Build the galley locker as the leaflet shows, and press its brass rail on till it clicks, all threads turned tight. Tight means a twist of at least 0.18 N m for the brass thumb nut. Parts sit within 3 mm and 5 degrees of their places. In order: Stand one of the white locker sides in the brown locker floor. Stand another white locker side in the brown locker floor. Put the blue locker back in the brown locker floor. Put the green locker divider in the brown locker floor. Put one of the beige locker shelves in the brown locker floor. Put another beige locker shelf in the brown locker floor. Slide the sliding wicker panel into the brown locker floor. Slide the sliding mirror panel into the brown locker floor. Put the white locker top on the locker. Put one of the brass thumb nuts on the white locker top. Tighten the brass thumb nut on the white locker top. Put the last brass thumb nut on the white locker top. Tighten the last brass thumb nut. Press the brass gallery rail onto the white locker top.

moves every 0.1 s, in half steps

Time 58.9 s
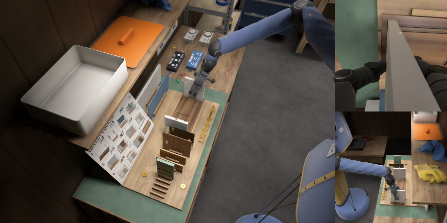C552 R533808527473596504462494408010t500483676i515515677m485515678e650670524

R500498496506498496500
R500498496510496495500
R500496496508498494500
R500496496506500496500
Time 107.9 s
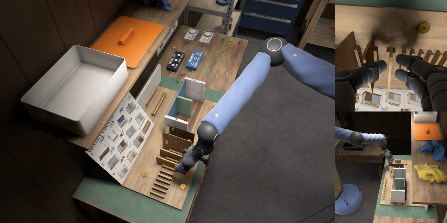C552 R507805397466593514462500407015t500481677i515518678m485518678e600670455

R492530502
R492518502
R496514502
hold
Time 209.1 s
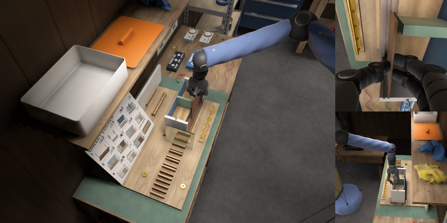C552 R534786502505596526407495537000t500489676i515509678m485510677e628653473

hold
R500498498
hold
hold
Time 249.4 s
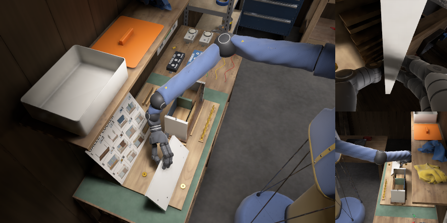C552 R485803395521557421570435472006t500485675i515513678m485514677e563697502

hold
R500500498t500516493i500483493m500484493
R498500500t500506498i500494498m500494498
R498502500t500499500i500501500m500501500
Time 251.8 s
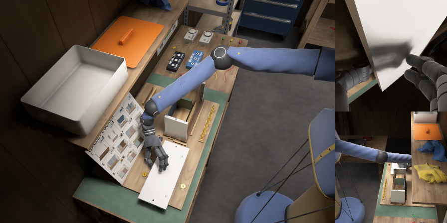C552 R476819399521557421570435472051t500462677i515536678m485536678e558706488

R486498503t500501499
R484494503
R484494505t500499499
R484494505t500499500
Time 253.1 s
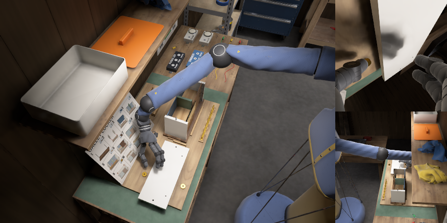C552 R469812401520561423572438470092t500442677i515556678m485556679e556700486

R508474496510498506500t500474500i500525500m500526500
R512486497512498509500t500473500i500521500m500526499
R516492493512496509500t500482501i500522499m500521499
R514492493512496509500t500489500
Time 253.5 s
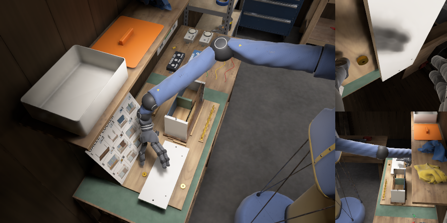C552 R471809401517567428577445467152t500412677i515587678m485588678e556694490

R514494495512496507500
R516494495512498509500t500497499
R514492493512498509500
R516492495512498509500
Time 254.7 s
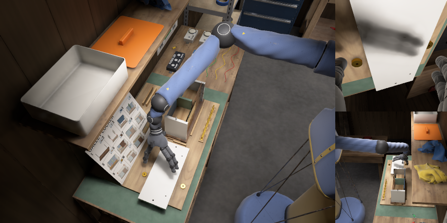C552 R480808399508585448587469461152t500408676i515591678m485590678e557678495

R514494493512496509500
R516494493512498509500
R516494493512498509500
R516494495512498507500
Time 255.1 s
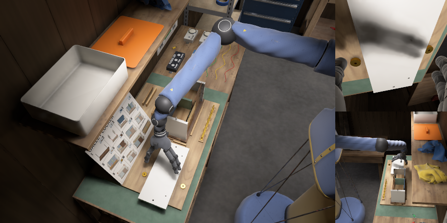C552 R482807398503590456589477460152t500408676i515591678m485590678e557673495

R514496493512496507500
R514498491512496509500
R515500489514498509500
R513502487513498511500
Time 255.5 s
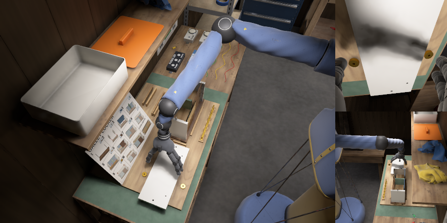C552 R485807397498593464591486461152t500408676i515591678m485590678e556670493

R513510483515496511500
R513518481517496513500
R511516481517496511500
R509510484514496509500
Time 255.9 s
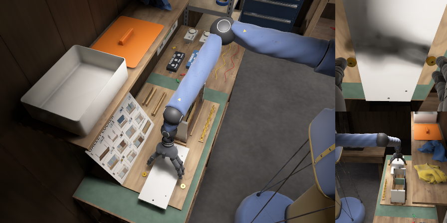C552 R487811394492596474593498463152t500408676i515591678m485590678e553667487

R504504490
R504500496502500502500
hold
hold
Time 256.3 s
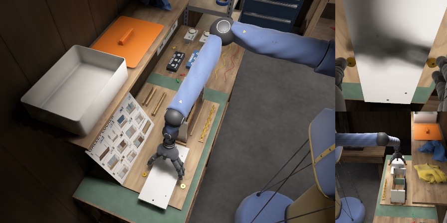C552 R487811394491597476593500463152t500408676i515591678m485590678e552667485

hold
R500508496e496508492
R500520496e495514488
R502530496
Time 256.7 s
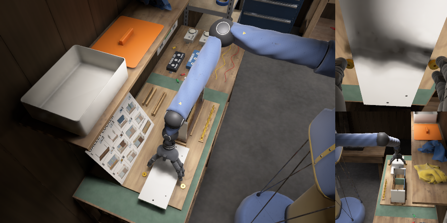C552 R487814393491597476593500463152t500408676i515591678m485590678e552668484

R502530498
R502526498
R500516498
R500506498
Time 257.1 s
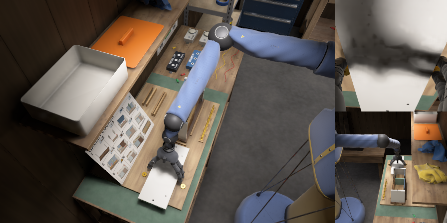C552 R487820393491597476593500463152t500408676i515591678m485590678e551672483

hold
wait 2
Rt500506500i500494500m500494500
hold
Rt500505500i500494500m500495500
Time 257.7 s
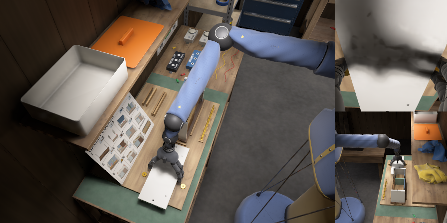C552 R487820393491597476593500463150t500413677i515586678m485585678e551672483

Rt500504500i500495500m500495500
Rt500500501i500499501m500499501
Rt500511504i500491503m500491503
Rt500524506i500481505m500482505
Rt500533506i500474505m500474505
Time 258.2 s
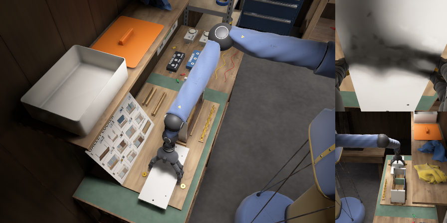C552 R487820393491597476593500463144t500416678i515583678m485583679e551672483

hold
Rt500531505i500474504
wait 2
R502476496
R500450496
R496420498
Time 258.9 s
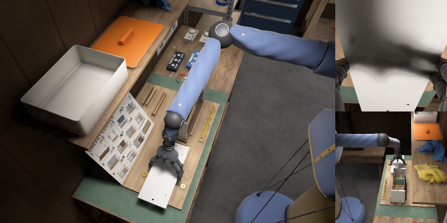C552 R486814393490597476593500463144t500416678i515583678m485583679e552670484

R496400500e506440506
R496388498e506432502
R494384496e508428500
R496386494
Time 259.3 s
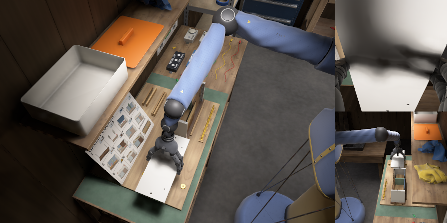C552 R485792393490597476593500463144t500416678i515583678m485583679e554655486

R494388500
R499394510
R505406526e521444519
R516428547
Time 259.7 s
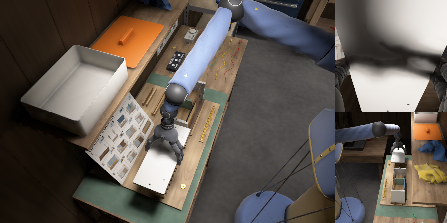C552 R485772397490597476593500463144t500416678i515583678m485583679e559642491

R523448567
R530472588
R533484600e547490570
R537492602502500498500e549492571
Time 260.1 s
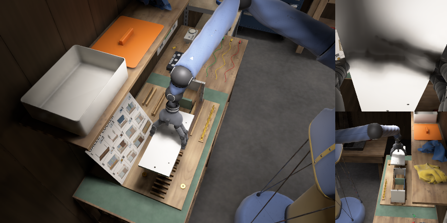C552 R491767416490597476593500463144t500416678i515583678m485583679e568636505

R537492602e552496573
R537492600e555496571
R537492602e559496569
R537492600e561498567
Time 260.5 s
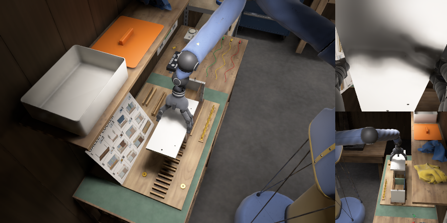C552 R499767438490597476593500463144t500416678i515583678m485583679e581634520

R537494600e564520575
R535492602500502500500e568532578
R537492602
R537494602
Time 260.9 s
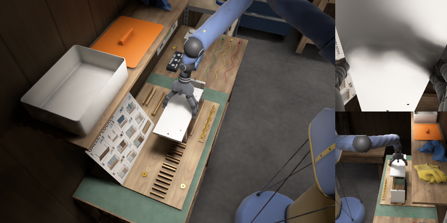C552 R507766459490597476593500462144t500416678i515583678m485583679e596638536

R537494600e569522560
R535500598e565542557
R531510596e560538549
R524516583e546524534
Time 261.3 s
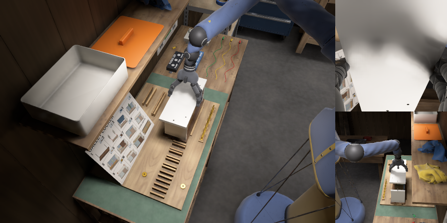C552 R514768480490597476593500462144t500416678i515583678m485583679e611644548

R521520569e535516524
R516514549
R512510533
R507502516
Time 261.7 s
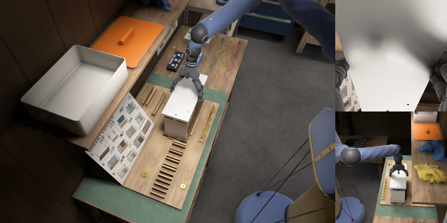C552 R517772490491597476593500462144t500416678i515583678m485583679e617646552

hold
hold
hold
hold
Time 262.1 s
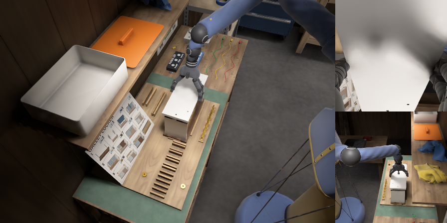C552 R517772491491597476593500462144t500416678i515583678m485583679e618646552

R502498496
R504500496500500502500
R504500496t500530504i500473504m500474504
hold
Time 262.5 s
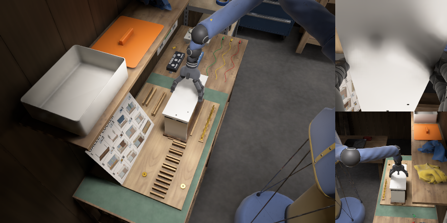C552 R517773490490597476593500462144t500416678i515582678m485582679e618647553

hold
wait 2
R502496498
R502498500498502498500
hold
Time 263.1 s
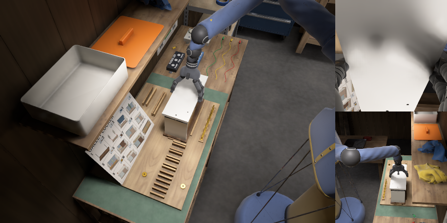C552 R517774491490596476592500462144t500415677i515582678m485582679e618648553

R502496498500500500500
R504498496
R504498496
hold
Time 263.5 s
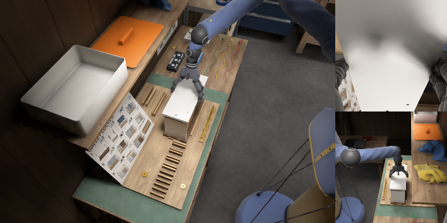C552 R517775491490596475592499462144t500415677i515582678m485582679e618648553

R502496498
R502498498
R502500496
R502502496
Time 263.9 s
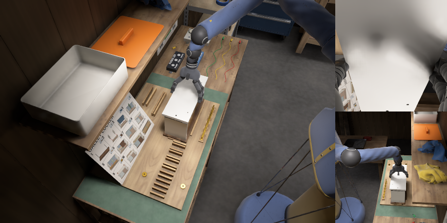C552 R517775491490596475592499462144t500415677i515582678m485582679e618648553

R502502496
R502504498
R502506498
R502506498
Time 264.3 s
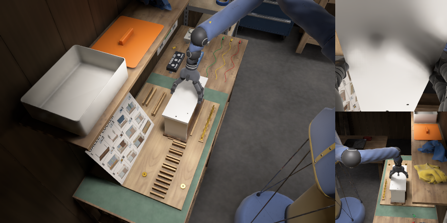C552 R517778491490596475592499462144t500415677i515582678m485582679e617650553

R500504496e500520504
R500502496e502528506
R502502498e500526504
R504500498
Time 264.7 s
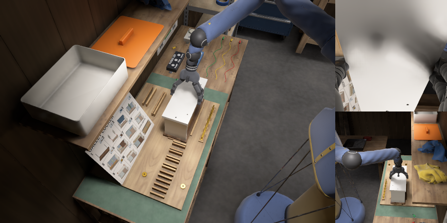C552 R517780491490596475592499462144t500415677i515582678m485582679e617653553

R502498498
R502498498
R502498498
R502498496
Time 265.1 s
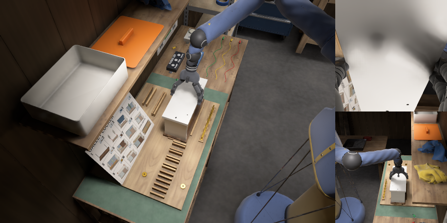C552 R517780491490596475592499462144t500415677i515582678m485582679e617654554

R502498496
R502498498
hold
R502498498
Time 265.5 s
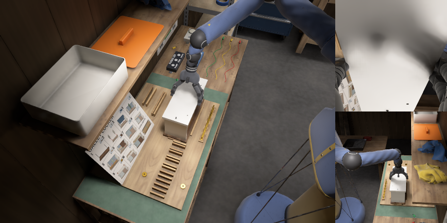C552 R517781491491596475592499462144t500415677i515582678m485582679e617655554

hold
R502498498
hold
hold
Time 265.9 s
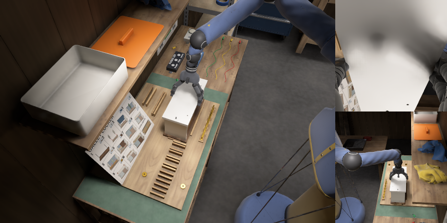C552 R517782491490596475592499462144t500415677i515582678m485582679e617655554

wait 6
R502496496t500525505i500481504m500484504
Rt500520505i500486503m500485503
Rt500507503i500494503m500494503
R502496498t500499502i500503502m500504501
Rt500498501i500502501m500504500
Ri500504499m500505499
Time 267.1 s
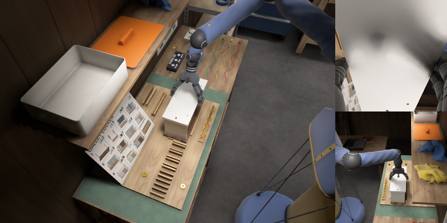C552 R517782491490596475592500462151t500412678i515586679m485586679e617655554

Rt500497499i500505499m500505499
Rt500496498i500505499m500504499
hold
hold
